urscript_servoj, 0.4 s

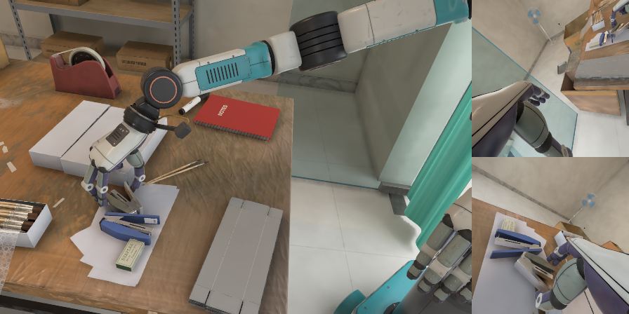R joints 46 46 -32 45 75 -42 -31, 639 -507 26, 8 1 -100, 99 10 8, 60, tips 15 10 122, 24 85 123, 6 85 123, -8 30 76, -18 31 68. L joints 18 -5 -45 130 -22 -115 32, 379 -41 168, 0 0 -100, -100 0 0, 93, tips 15 10 122, 21 -103 119, 4 -105 123, -13 -106 119, -28 -101 98. Torso joints 374. Camera 770 -9 525, -50 -59 -64, -80 60 8
servoj([0.7963, 0.8023, -0.5506, 0.7876, 1.3148, -0.7343, -0.5386]) # right
rq_move(92) # right
set_thumb([0.015, 0.010, 0.122]) # right
set_index([0.024, 0.085, 0.123]) # right
set_middle([0.006, 0.085, 0.123]) # right
set_ring([-0.008, 0.030, 0.076]) # right
set_little([-0.018, 0.031, 0.068]) # right
servoj([0.3103, -0.0945, -0.7939, 2.2751, -0.3910, -2.0100, 0.5588]) # left
rq_move(0) # left
set_thumb([0.015, 0.010, 0.122]) # left
set_index([0.021, -0.103, 0.119]) # left
set_middle([0.004, -0.105, 0.123]) # left
set_ring([-0.013, -0.106, 0.119]) # left
set_little([-0.028, -0.101, 0.098]) # left
set_torso([0.374])

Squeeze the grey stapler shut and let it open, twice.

servoj([0.7919, 0.8272, -0.5531, 0.8392, 1.2985, -0.7524, -0.4913]) # right
rq_move(97) # right
set_index([0.024, 0.084, 0.123]) # right
set_middle([0.007, 0.084, 0.123]) # right
set_ring([-0.009, 0.031, 0.078]) # right
set_little([-0.018, 0.032, 0.070]) # right
